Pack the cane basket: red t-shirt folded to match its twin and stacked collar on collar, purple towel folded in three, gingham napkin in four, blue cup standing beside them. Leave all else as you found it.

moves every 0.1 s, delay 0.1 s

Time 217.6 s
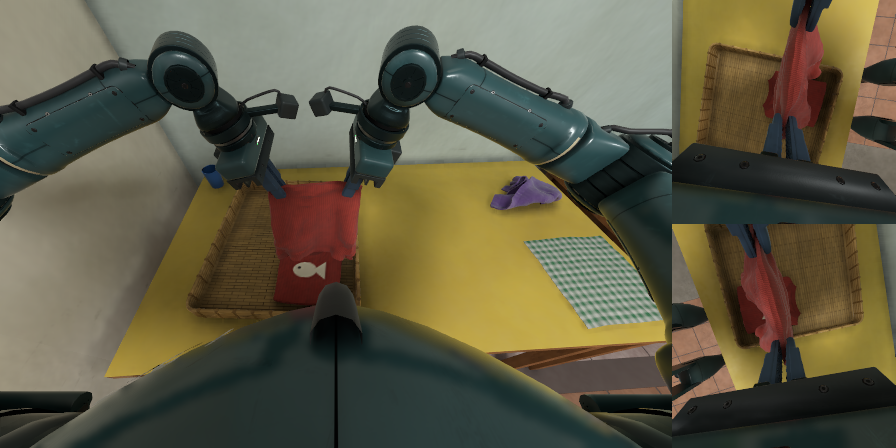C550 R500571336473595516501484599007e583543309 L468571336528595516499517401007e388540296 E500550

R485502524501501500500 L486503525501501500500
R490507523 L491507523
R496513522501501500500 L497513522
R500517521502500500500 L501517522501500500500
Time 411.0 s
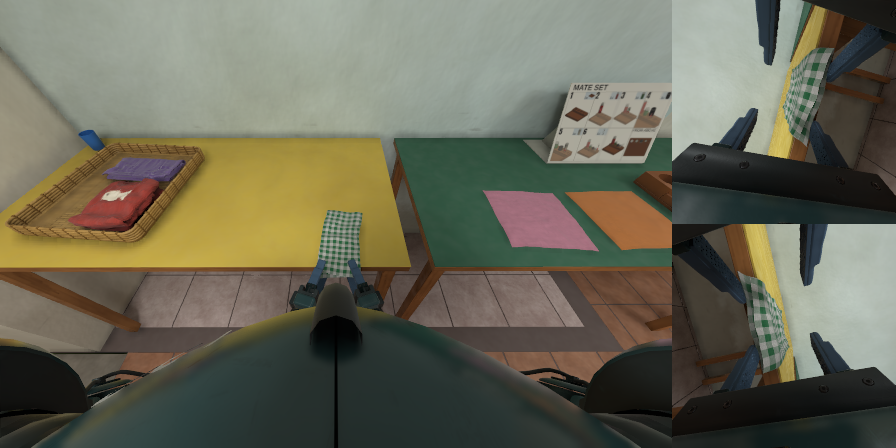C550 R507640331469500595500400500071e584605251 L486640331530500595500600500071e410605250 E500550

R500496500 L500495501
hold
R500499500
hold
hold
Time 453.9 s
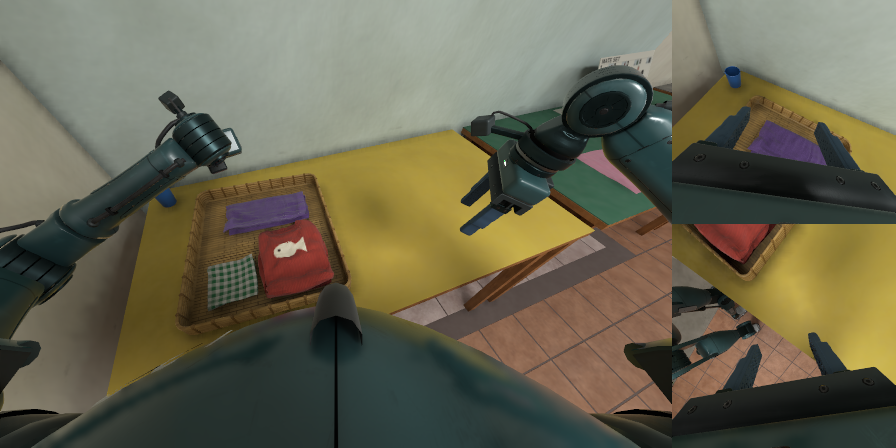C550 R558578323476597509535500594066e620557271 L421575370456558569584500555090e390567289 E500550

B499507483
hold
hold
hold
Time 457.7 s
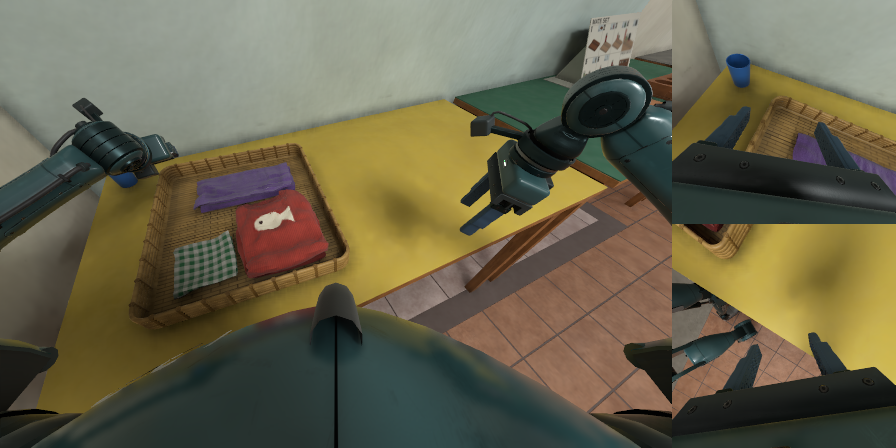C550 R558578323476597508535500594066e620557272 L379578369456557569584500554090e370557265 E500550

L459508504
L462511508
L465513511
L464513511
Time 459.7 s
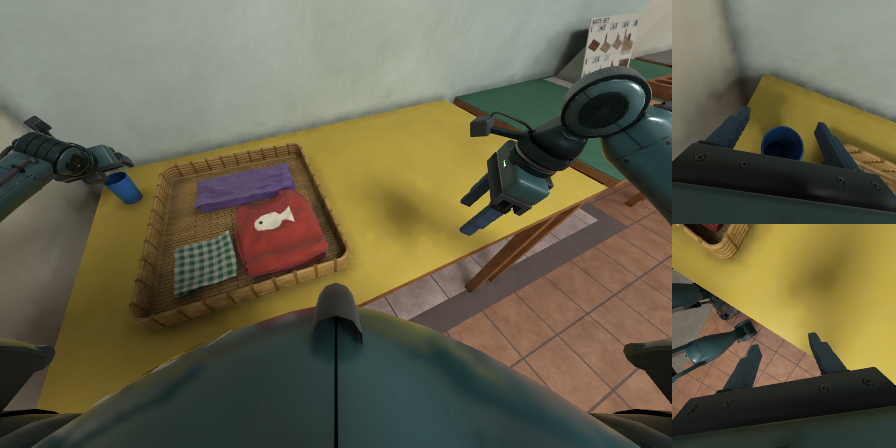C550 R558578323476597509535500594066e620557272 L342592376458566562582500557090e371557267 E500550

L504509495488495492500
L504510495489496492500
L503515497491497494500
L502521498494498496497
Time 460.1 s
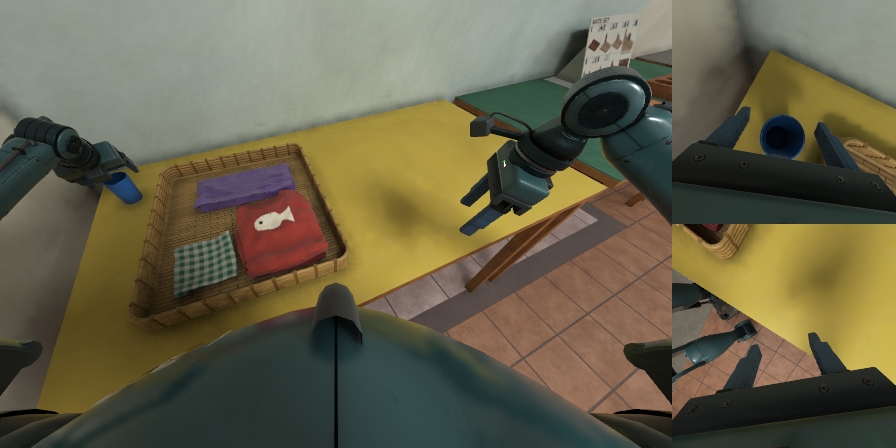C550 R558578323476597508535500594066e620557272 L344596374463580548579499562090e374557273 E500550

L502524499495498497500
L501522498496498497500
L501514499
L500505500499500499500
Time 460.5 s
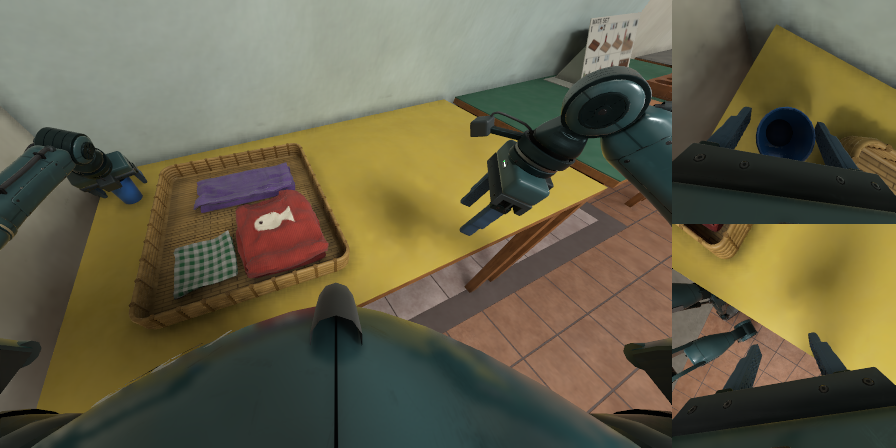C550 R558578323476597508535500594066e620557272 L345606374466585541577500564087e378559277 E500550

L500500500
hold
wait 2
L500500500500500500497
hold
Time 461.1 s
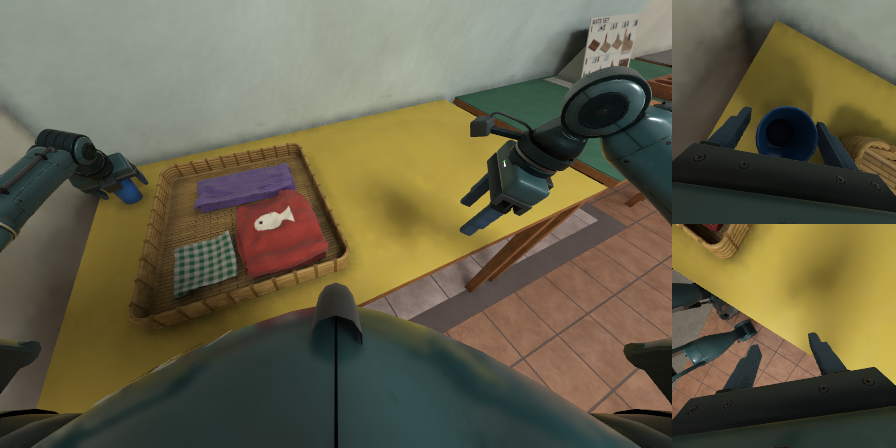C550 R558578323476597508535500594066e620557272 L345606374466585541577500564087e378559278 E500550

L500500500500500500497
L500500500500500500497
L500500500500500500497
L500500500500500500497
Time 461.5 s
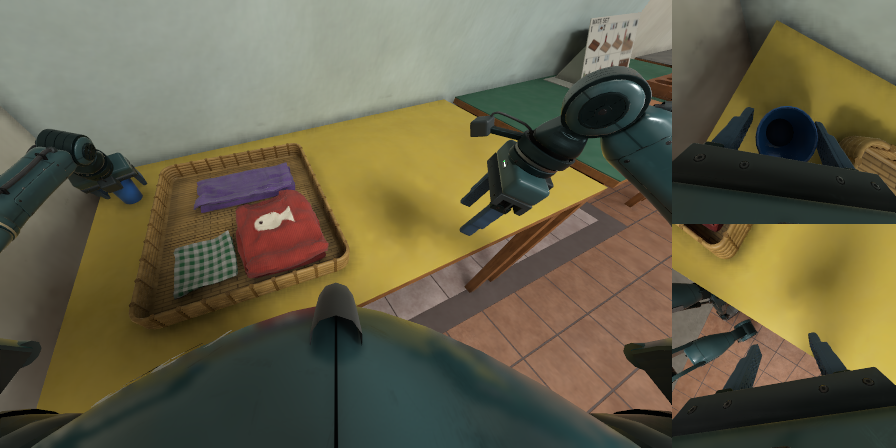C550 R558578323476597508535500594066e620557272 L345606374466585541577500564081e378559278 E500550

L500500500500500500497
L500500500500500501497
L500500500500500501497
L500500500500500500497
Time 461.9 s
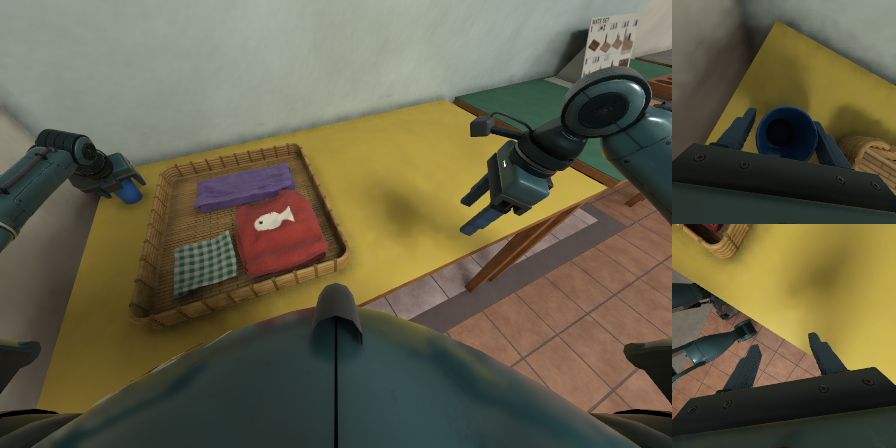C550 R558578323476597508535500594066e620557272 L345606374466585541577500564075e378559278 E500550

L500500500500500499497
L500500500500500500497
L500500500500500500497
L500500500500500500497
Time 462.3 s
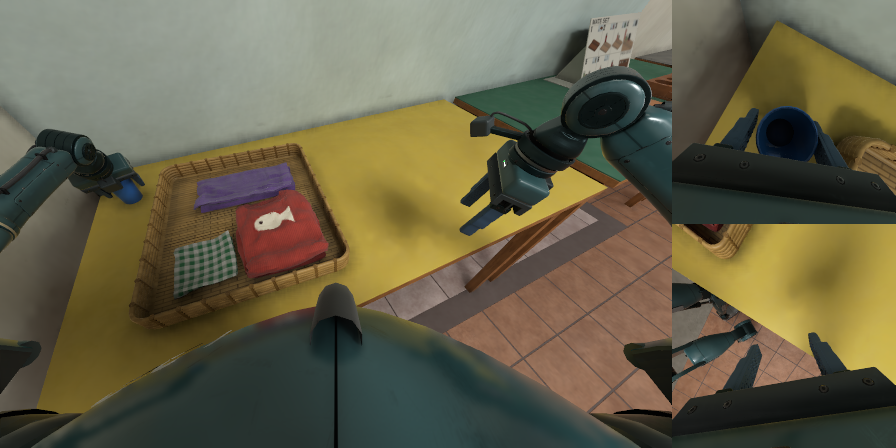C550 R558578323476597508535500594066e620557272 L345606374466585541577500564069e378559278 E500550

L500500500500500500497
L500500500500500500497
L500500500500500500497
L500500500500500500497
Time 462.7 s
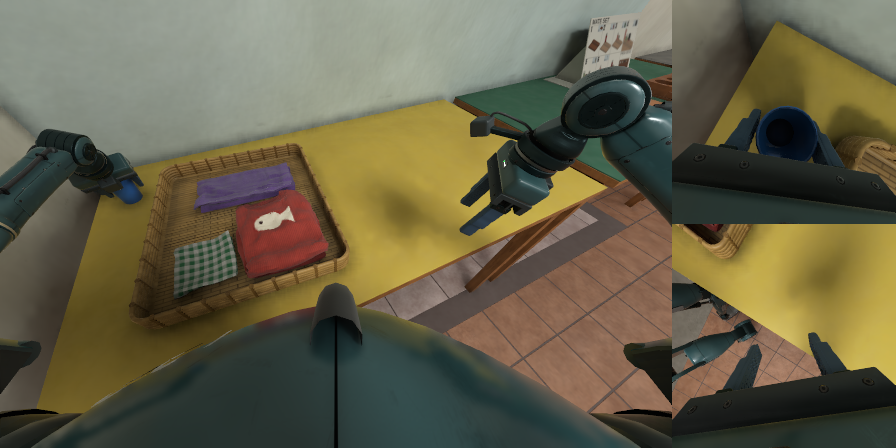C550 R558578323476597508535500594066e620557272 L345606374466585541577500564062e378559278 E500550

L500500500500500500497
L500500500500500500497
L500500500500500500497
L500500500500500500497
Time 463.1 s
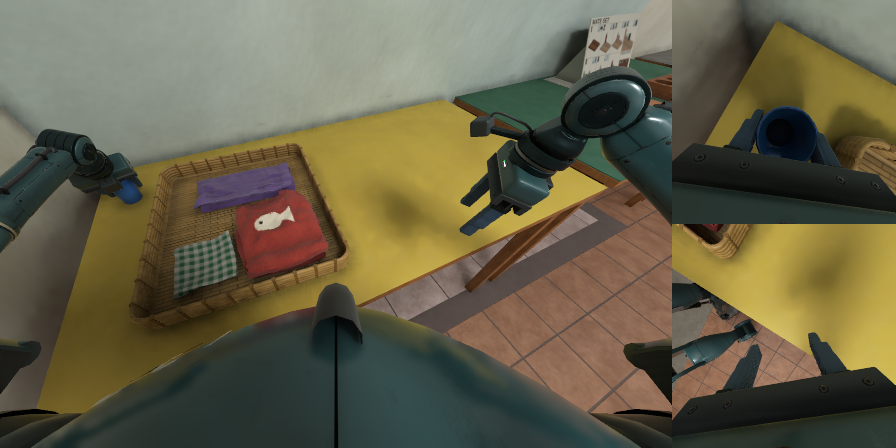C550 R558578323476597508535500594066e620557272 L345606374466585541577500564056e378559278 E500550

L500500500500500500497
L500500500500500500497
hold
L500500500500500500497
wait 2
L500493500
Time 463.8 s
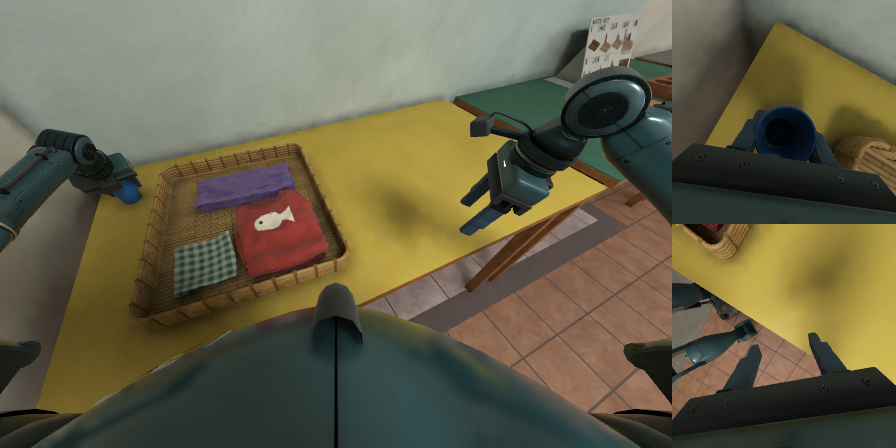C550 R558578323476597508535500594066e620557272 L345606374466585541577500564053e378559278 E500550

L500485500
L501476501
L502472501
L503471501
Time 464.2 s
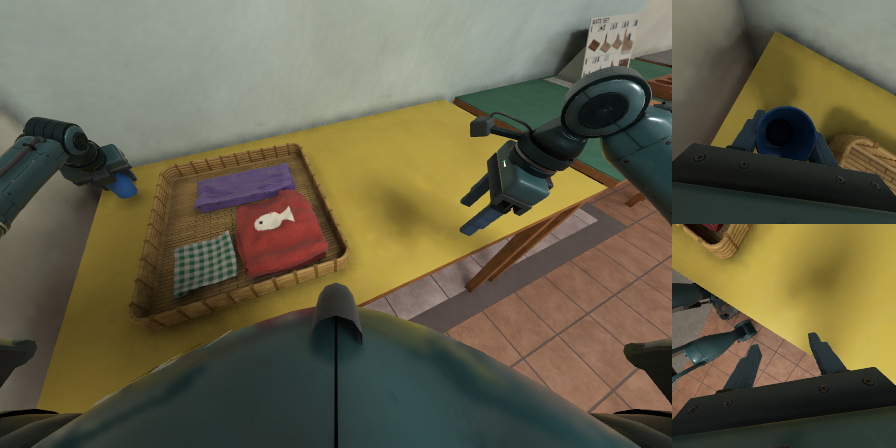C550 R558578323476597508535500594066e620557272 L346597374466585541577500564053e377557278 E500550

L503471500
L503471500
L502472501
L501482501
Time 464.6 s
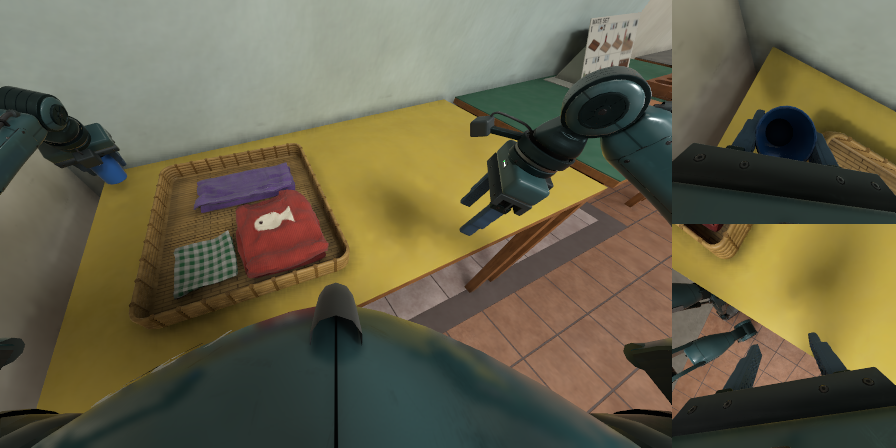C550 R558578323476597508535500594066e620557272 L347585374466585541577500564053e377553279 E500550

hold
hold
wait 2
B499497500
B497493500
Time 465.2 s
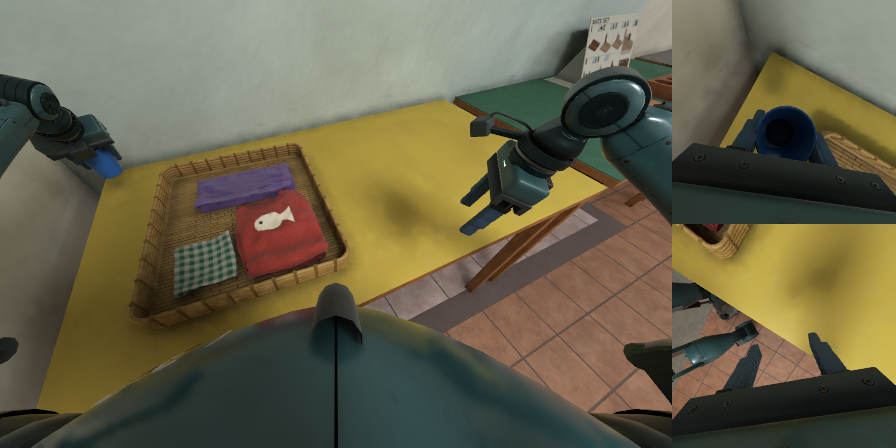C550 R558578323476597508535500594066e621557272 L347583374466585541577500564053e377552279 E500550

B494487500
B491483500
B489478500
B487474500
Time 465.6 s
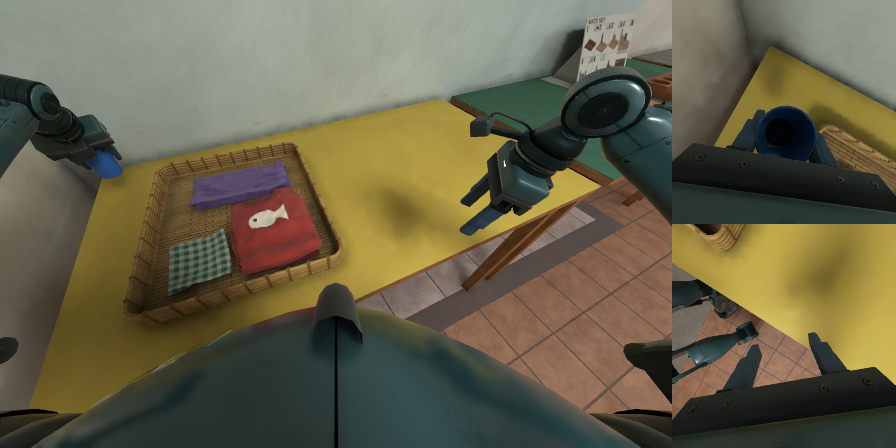C550 R558578323476597508535500594066e622557272 L347583374466585541577500564053e378552279 E500550

B485470500
B484468500
B483465500
B482464500
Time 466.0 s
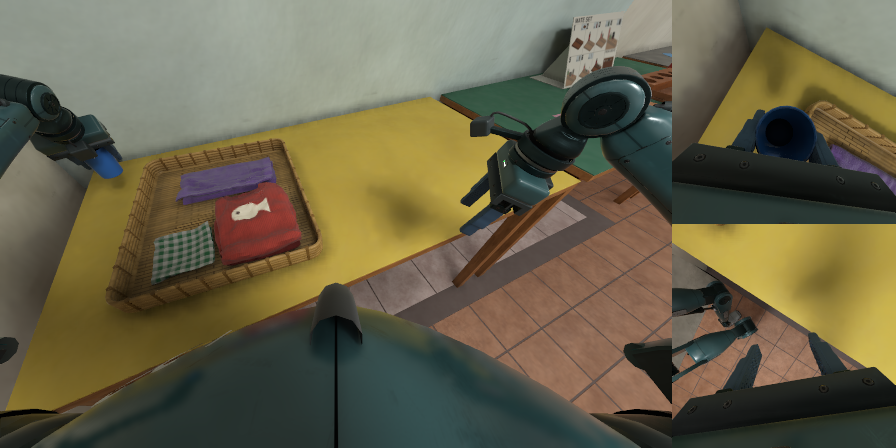C550 R558578323476597508535500594066e622557271 L347583374466585541577500564053e379552279 E500550

B481463500
B481462500
B482463500
L501500500 B482464500
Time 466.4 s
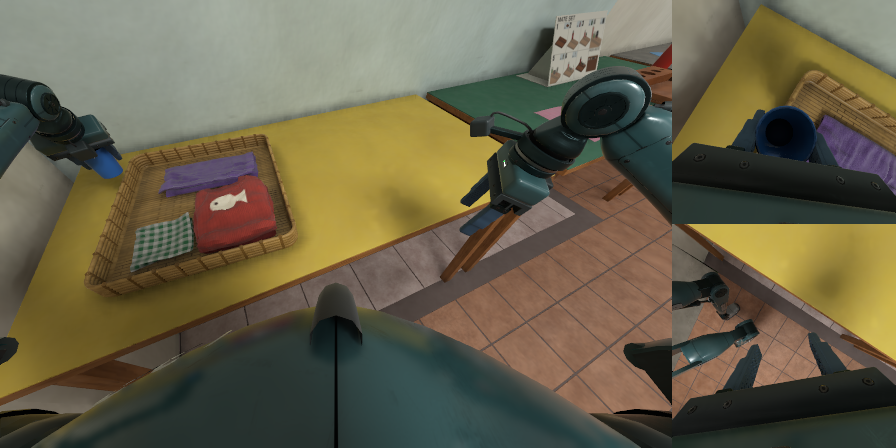C550 R558578323476597509535500594066e622557271 L347583374466585541577500564053e379552279 E500550

B483467500
B484469500
B486472499
B488476499
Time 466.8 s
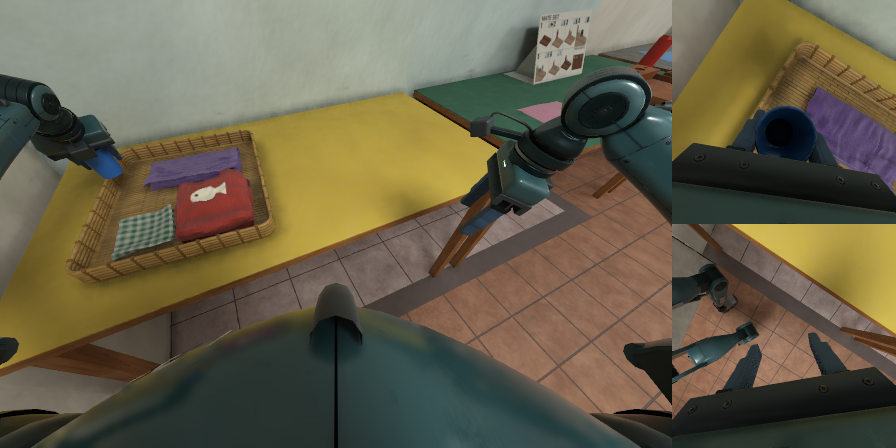C550 R558578323476597509535500594066e622557272 L347583374466585541577500564053e378552279 E500550

B491481500
B493486501
B495490500
hold
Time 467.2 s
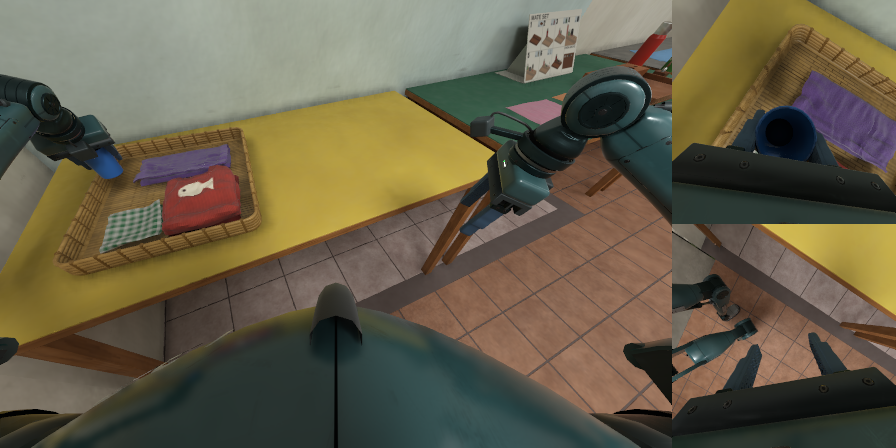C550 R558578323476597508535500594066e621557272 L347583374466585541577500564053e377552279 E500550

hold
hold
hold
hold
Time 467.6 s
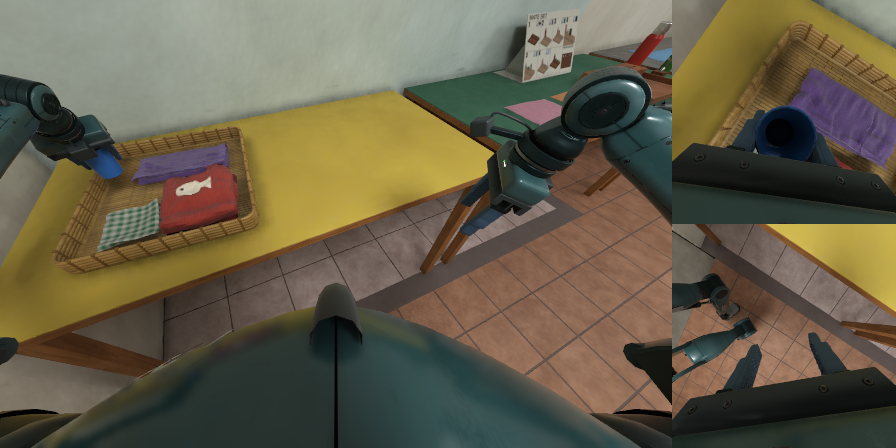C550 R558578323476597508535500594066e620557272 L347584374466585541577500564053e377552279 E500550

hold
hold
L500512499
L501523498
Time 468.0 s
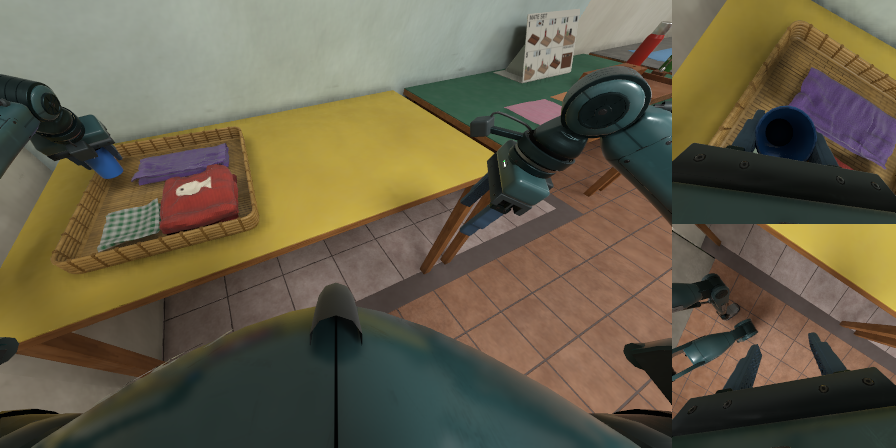C550 R558578323476597508535500594066e620557272 L347585374466585541577500564053e377553279 E500550

L501529498
L501528498
L501528498
L501526498
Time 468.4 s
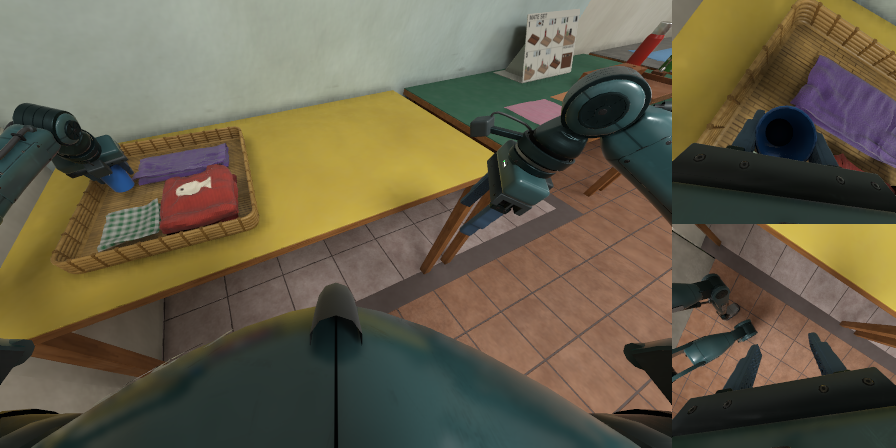C550 R558578323476597508535500594066e620557272 L348597373466585541577500564053e377557277 E500550

L501517498
hold
L500500500
hold
hold
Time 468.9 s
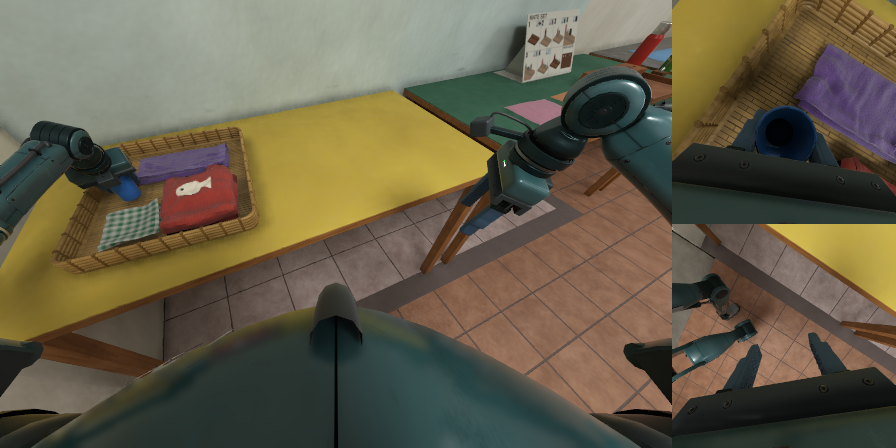C550 R558578323476597508535500594066e620557272 L348602373466585541577500564053e377559276 E500550

L500501500
L500503500
L500504500
L500504500
L500504500500500499500
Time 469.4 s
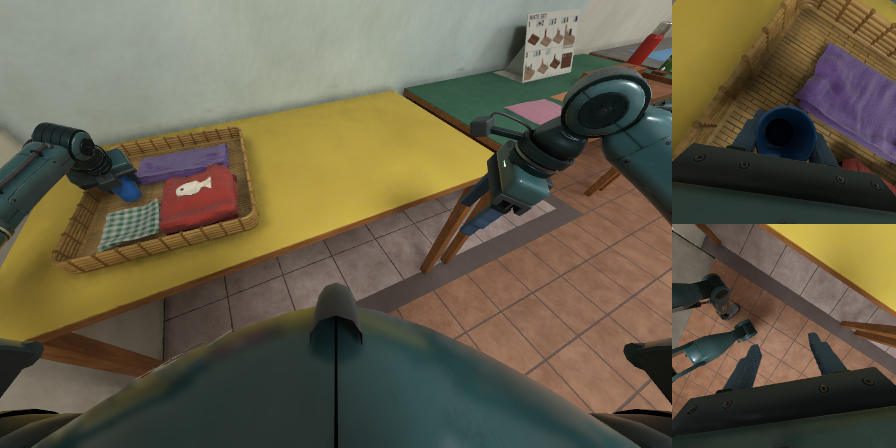C550 R558578323476597508535500594066e620557272 L348603373466585541577500564053e377559276 E500550

L501504500
L501504500
L500504500
L500504500
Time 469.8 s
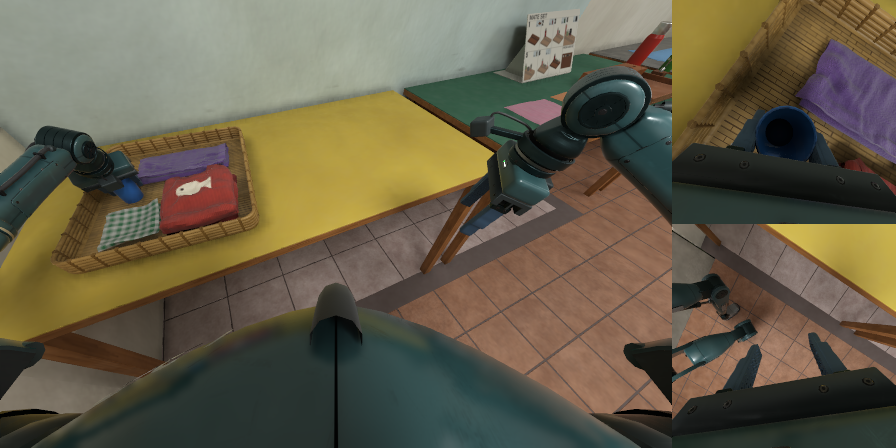C550 R558578323476597508535500594066e620557272 L348604373467585541577499564053e377560276 E500550

L500500500
hold
hold
hold
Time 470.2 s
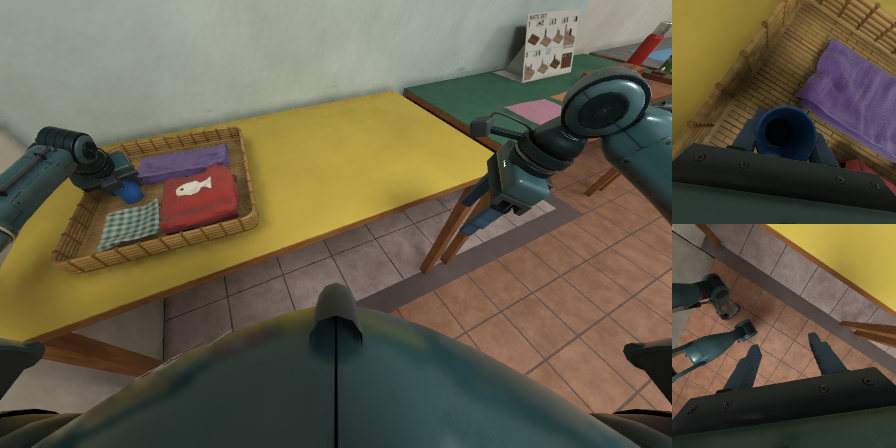C550 R558578323476597508535500594066e620557272 L348604373467585541577500564053e377560276 E500550

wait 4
L500500500500500500530
hold
hold
hold
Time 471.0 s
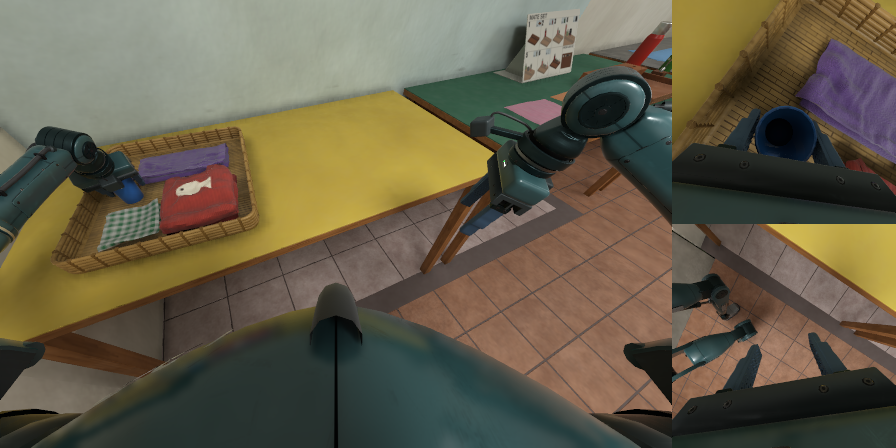C550 R558578323476597508535500594066e620557272 L348604373467585541577500564073e377560276 E500550

hold
hold
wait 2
L501492499
L502484497500500500503
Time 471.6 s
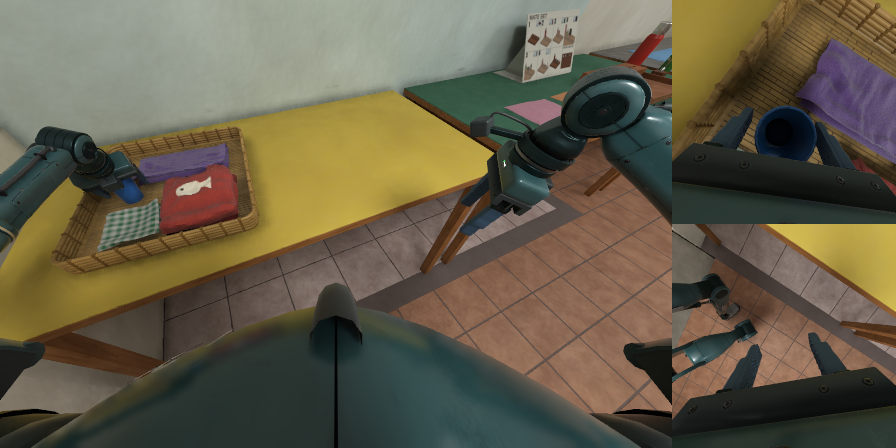C550 R558578323476597508535500594066e620557272 L348604373467585541577500564083e377560276 E500550

L503480496
L503480496
L503480496
L504479494499500500504
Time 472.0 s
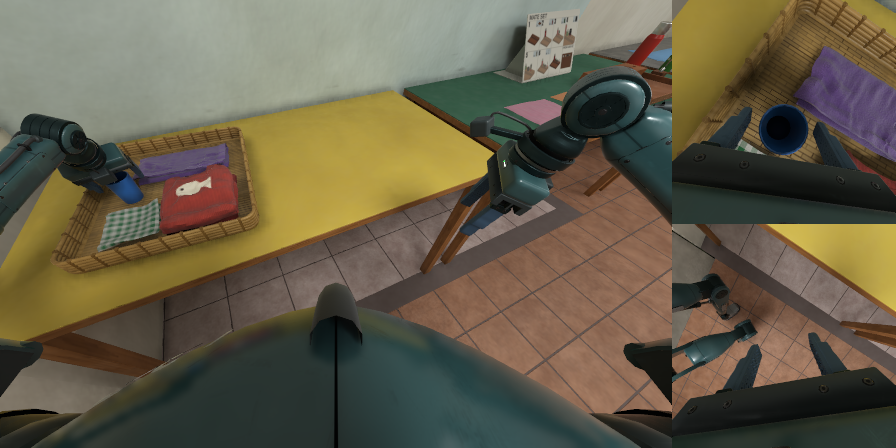C550 R558578323476597508535500594066e620557272 L349597372467585541577499564086e376558275 E500550

L509472488498502499500
L515465481496505498503
L518460477495506498500
L519462475495505498503
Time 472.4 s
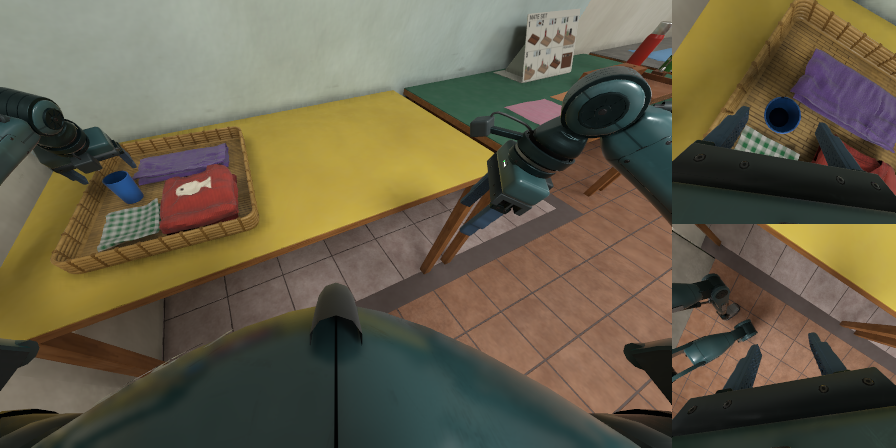C550 R558578323476597508535500594066e620557272 L353585367469587539579500561093e373554272 E500550

L524469471494506497500
L528477466493507496503
L530481463493507496500
L531482463493507497503
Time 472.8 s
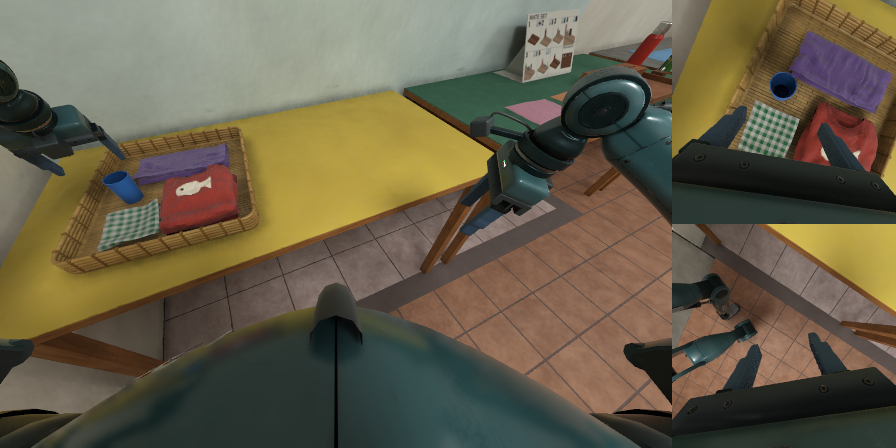C550 R558578323476597508535500594066e620557272 L365570353477591534585501553099e368547264 E500550

L531482463492507496500
L531482463492507496500e494489486
L531482463492507496500e495489488
L531481463493507496505
